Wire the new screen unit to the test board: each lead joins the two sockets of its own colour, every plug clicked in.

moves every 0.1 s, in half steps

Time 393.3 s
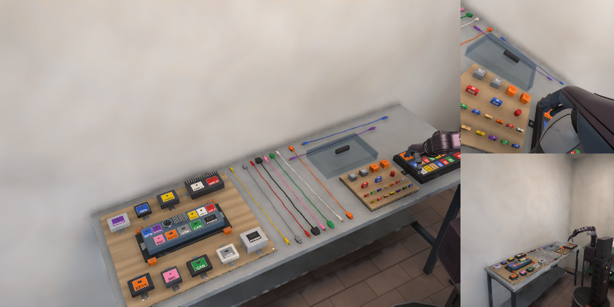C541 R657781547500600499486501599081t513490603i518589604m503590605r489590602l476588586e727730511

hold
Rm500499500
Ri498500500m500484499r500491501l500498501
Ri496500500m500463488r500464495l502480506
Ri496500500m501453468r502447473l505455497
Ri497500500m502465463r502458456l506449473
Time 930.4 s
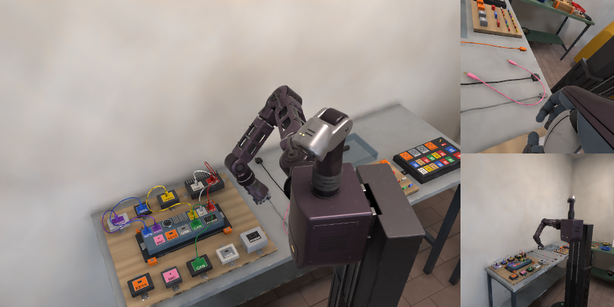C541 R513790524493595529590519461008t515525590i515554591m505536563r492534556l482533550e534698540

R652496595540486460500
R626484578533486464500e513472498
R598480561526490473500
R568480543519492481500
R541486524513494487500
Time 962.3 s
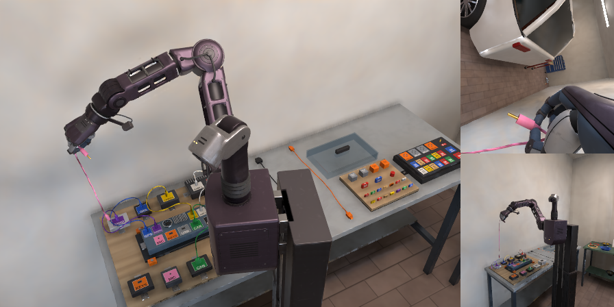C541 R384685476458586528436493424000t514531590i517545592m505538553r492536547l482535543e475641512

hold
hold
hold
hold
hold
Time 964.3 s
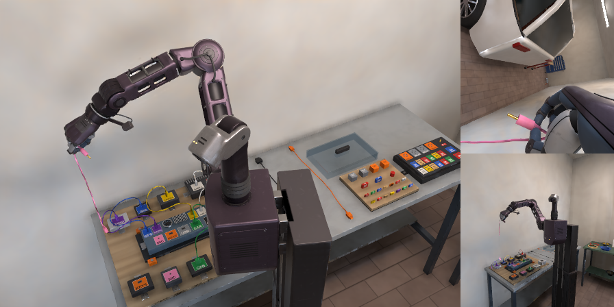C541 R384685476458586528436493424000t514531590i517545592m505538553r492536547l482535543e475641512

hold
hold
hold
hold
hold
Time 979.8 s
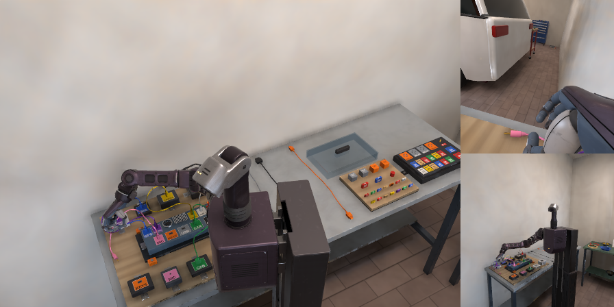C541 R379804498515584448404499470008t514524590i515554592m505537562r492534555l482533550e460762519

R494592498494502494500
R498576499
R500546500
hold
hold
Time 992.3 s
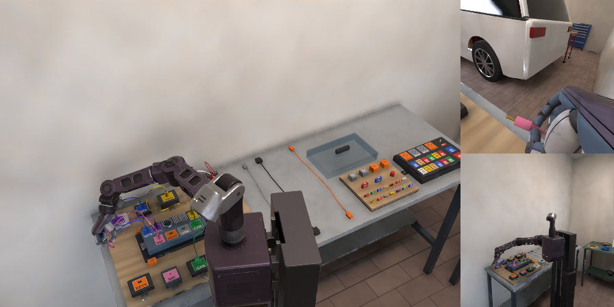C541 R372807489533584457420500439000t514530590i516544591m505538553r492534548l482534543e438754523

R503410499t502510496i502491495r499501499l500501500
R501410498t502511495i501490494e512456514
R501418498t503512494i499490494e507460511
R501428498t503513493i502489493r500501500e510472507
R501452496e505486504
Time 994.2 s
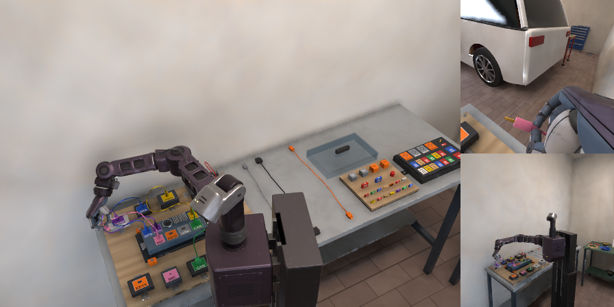C541 R375786488533583456420500440000t513530591i516543591m505538553r492536547l482535543e444744524

B484536478
B481544474
B478550470
B476556466
R501500498 B475560464
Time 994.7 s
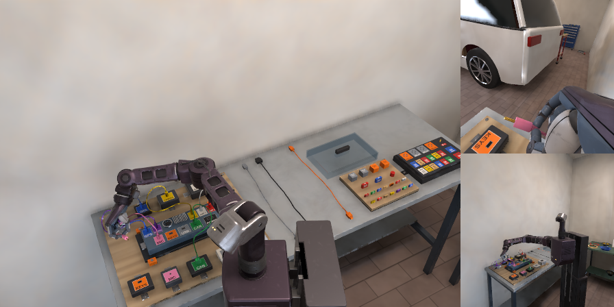C541 R394786476529583453414500449000t513530591i516543591m505538553r492536547l482535543e466744506

B474562463
B474562463
B475560463
B476558465
B478553468
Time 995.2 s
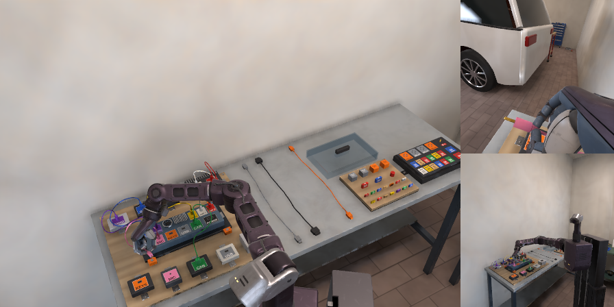C541 R418786458522583449408500461000t513530591i516543591m505538553r492536547l482535543e493744477

B481545473
B484538477
B487529482
B491520488
B496509494
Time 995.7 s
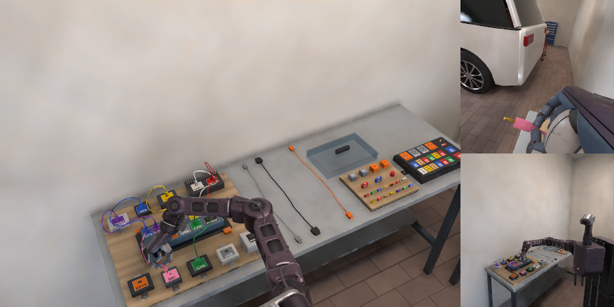C541 R430785445518584448405500469000t513530591i516543591m505538553r492536547l482535543e506744459

hold
hold
hold
hold
hold
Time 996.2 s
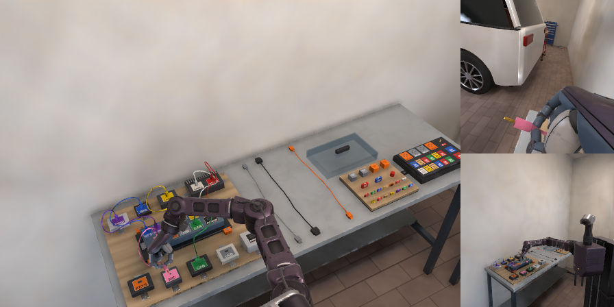C541 R430786446518583448405500469000t513530591i516543591m505538553r492536547l482535543e507744459

hold
hold
R500500500509498505500
R499498502517496512500
R500496506526494517500
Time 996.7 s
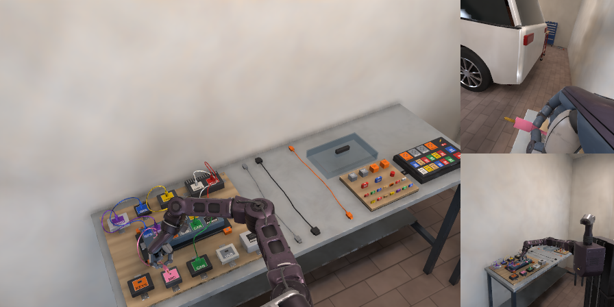C541 R430786446515587452405499468000t513530591i516543591m505538553r492536547l482535543e508744459

R499496508531494521500
R499498508532494523500
R499498508534494524500
R501498509535494522500
R500498506533494521500
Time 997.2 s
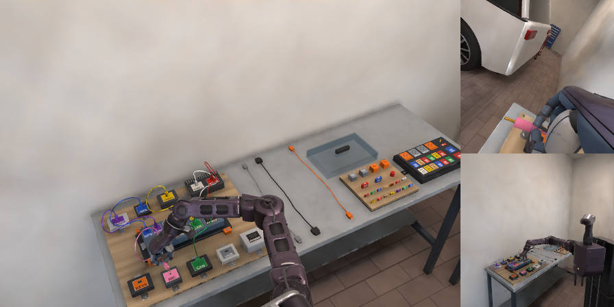C541 R429785450500598479408492461000t513530591i516543591m505538553r492536547l482535543e515742460

R500500506532494523500
R499502508532494523500
R501500509535492522500
R499500508535492522500
R499502508533494521500
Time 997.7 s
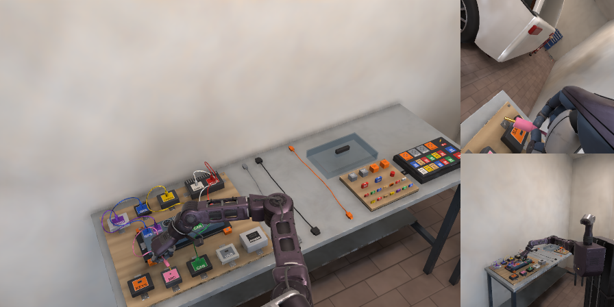C541 R429785453482598506413487453000t513530591i516543591m505538553r492536547l482535543e522741460

R500502506532494523500
R502502507532494523500
R502502507533494521500
R501502509533494521500
R499502508533492521500
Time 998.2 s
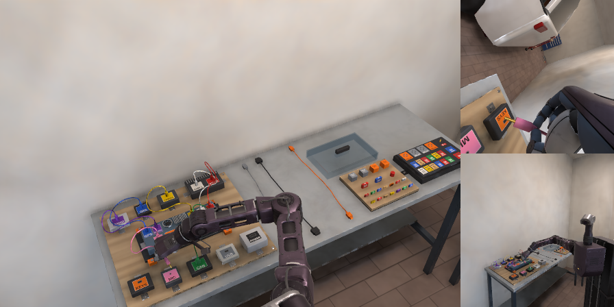C541 R428786456465589529417486446000t513530591i516543591m505538553r492536547l482535543e528741460

R499504510535492522500
R499504508535494522500
R499504508534494524500
R499504508532494523500
R499506510533492521500
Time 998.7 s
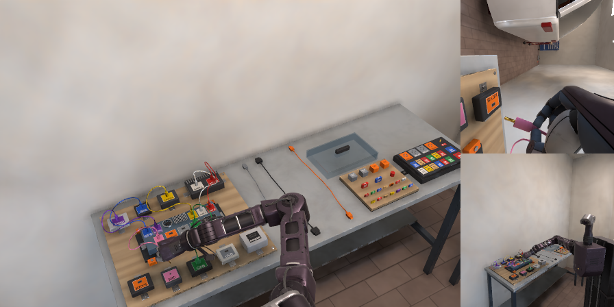C541 R428786460447567551424488437000t513530591i516543591m505538553r492536547l482535543e532741460

R499508510533492521500
R501520511531494521500
R499532510530496518500
R498544506523496514500
R498556499
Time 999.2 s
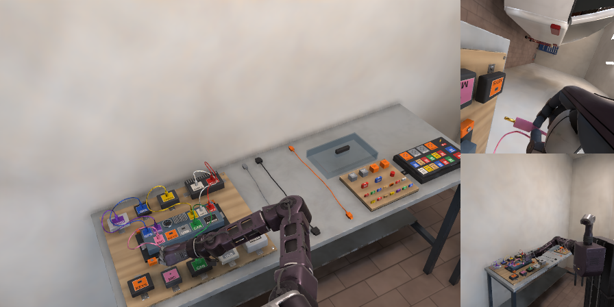C541 R427791464435544562428493431000t513530591i516543591m505538553r492536547l482535543e532744460

R499550497
R499528497
R501508498
hold
hold
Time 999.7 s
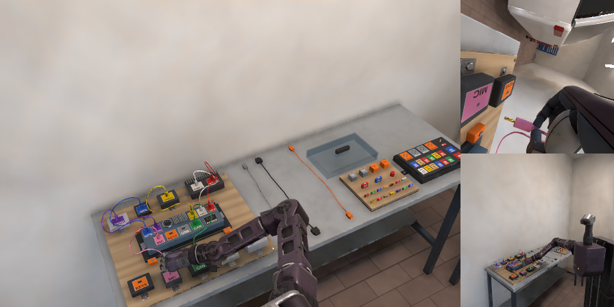C541 R427797463434542563429493430000t513530591i516543591m505538553r492536547l482535543e530747460

hold
hold
R498500499
hold
R498498499
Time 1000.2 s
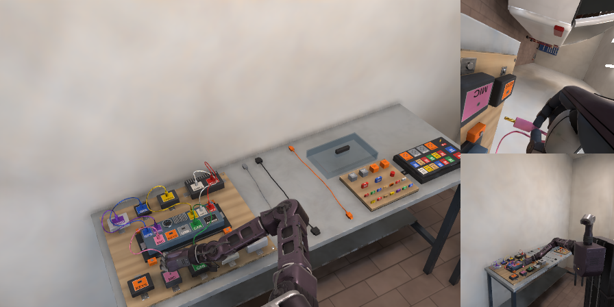C541 R427797464434542563429493430000t513530591i516543591m505538553r492536547l482535543e530747460

hold
hold
hold
R498520499498500506500
R496538501495500509500
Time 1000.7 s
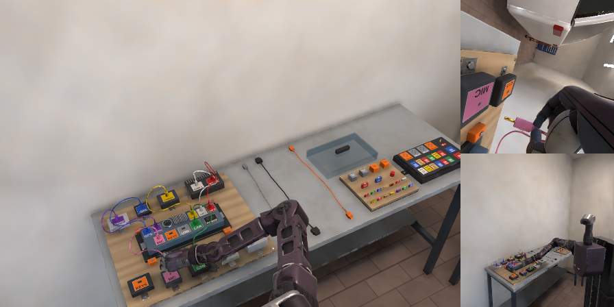C541 R427799464433541562429491430000t513530591i516543591m505538553r492536547l482535543e530748459

R494550500493500510500
R492546499493500510500
R494530498
hold
hold
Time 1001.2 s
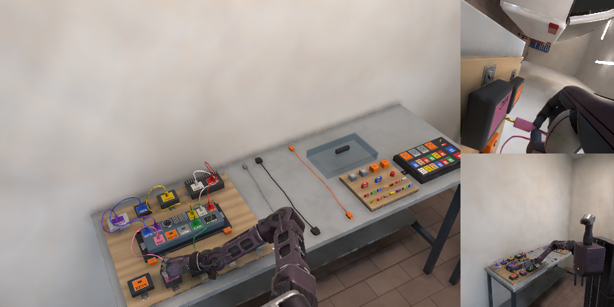C541 R426807464431540560430484431000t513530591i516543591m505538553r492536547l482535543e527755458

hold
hold
R501506498
R501510496
R504512495
R506508496
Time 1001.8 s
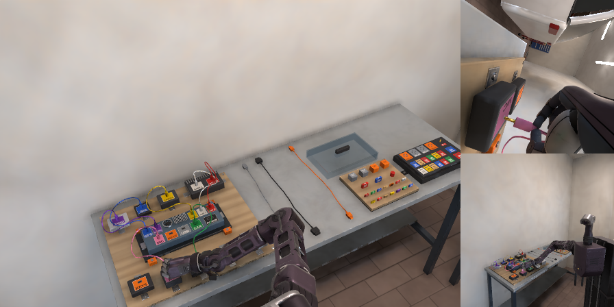C541 R426808464431540560430484430000t513530591i516543591m505538553r492536547l482535543e527755458

R508508494
R508508494
R506506496
R503504497
hold
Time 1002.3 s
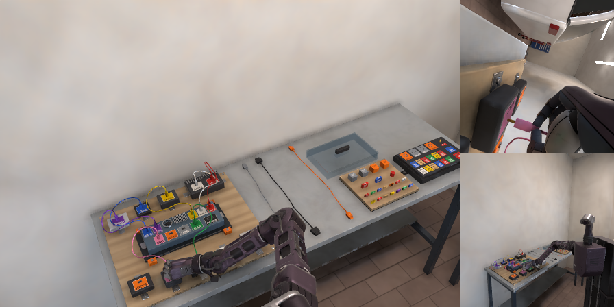C541 R427809463431540561430484431000t512530591i516543591m505538553r492536547l482535543e528755458

hold
R501512498500500500500
R503520499499500502500
R501526498499500502500
R500526500
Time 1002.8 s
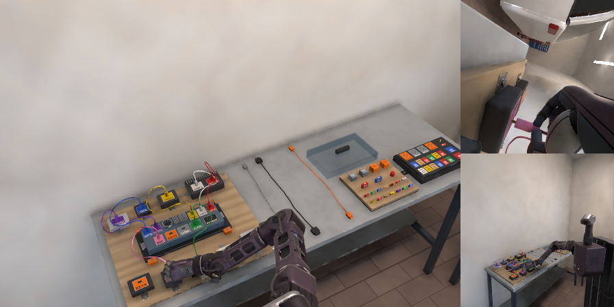C541 R427810463430538561430483431000t512531590i516544592m505538553r492536547l482535543e527757458

R500524500
hold
hold
hold
hold
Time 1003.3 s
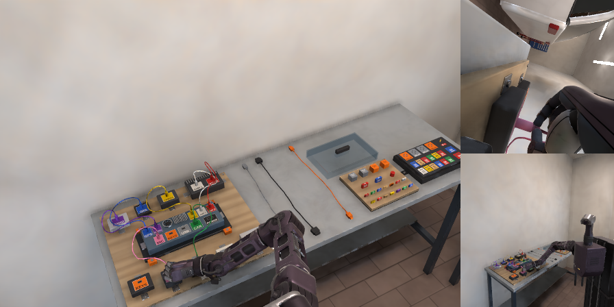C541 R427812463430538561430483431000t512531590i516544591m505538553r492536547l482535543e527758458

R500506500
R500500500t504508496i502493496m500500502r500500501l500500501
R500498500t503501499i500502499m500499506r500499503l501498504
Rt502496500i498507500m500497507r500499505
Rt500495500i496508500m500499507l501498505
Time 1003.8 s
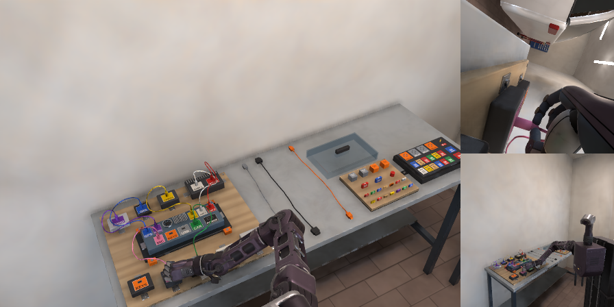C541 R427811464431539560430483431000t514530590i517547591m506536558r492535550l482534546e527757458

Ri497507500
R499500497i499503500r500500502l500500503
Ri499500500
Ri500499500r500500502
R507494492
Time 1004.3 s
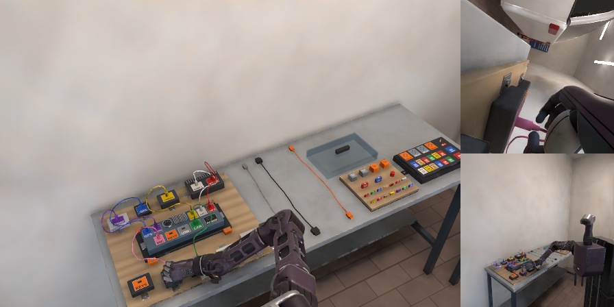C541 R427811464431539560430483431006t514526590i515553592m506536562r492535554l482533550e527757458

R521486480t500501500r500499501
R530470472
R528456473r500499501
R516434482
R507412492
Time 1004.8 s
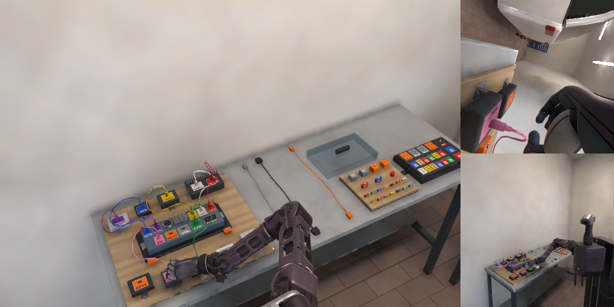C541 R433800459431539561430483431005t514527590i515553592m506536562r492534556l482533550e533749459

R501406496
R499416497
R499440497
R499470497
hold
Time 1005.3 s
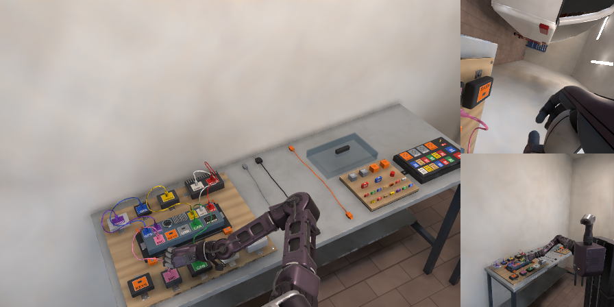C541 R433785459431539561430483431005t514527590i515553592m506536562r492534556l482533550e537740459

R499500497
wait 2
R499492497e500492500
R499476497e500476500
R499458497e502460501
R501446498e504452499
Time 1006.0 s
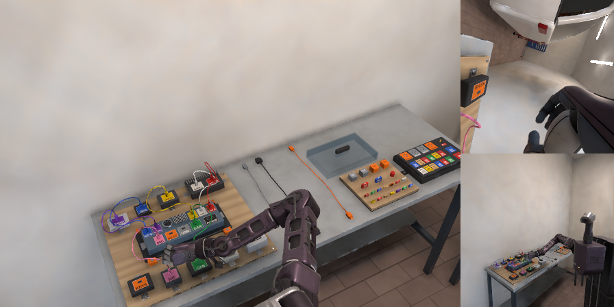C541 R433781459431539561430483431005t514527590i515553592m506536562r492534556l482533550e538736459

R501450498e503456499
R499456497e502460501
R499464497e500464500
R499468497e498466499
R499466497e500464500
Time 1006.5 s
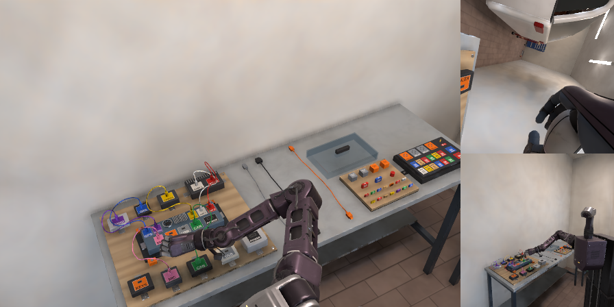C541 R433771459431539561430483431005t514527590i515553592m506536562r492534556l482533550e538726459

R499468497e497464501
R499480497e496472501
hold
hold
hold
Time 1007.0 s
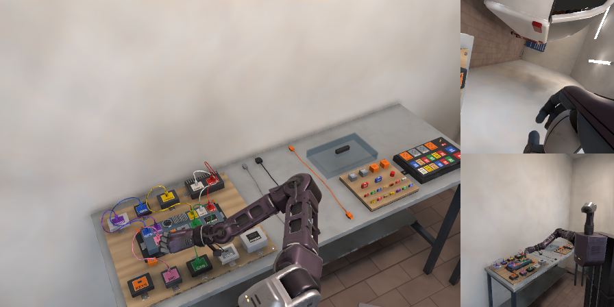C541 R433766459431539561430483431005t514527590i515553592m506536562r492534556l482533550e537721459

hold
hold
B500499500
B500497498
B500492495
B500488492
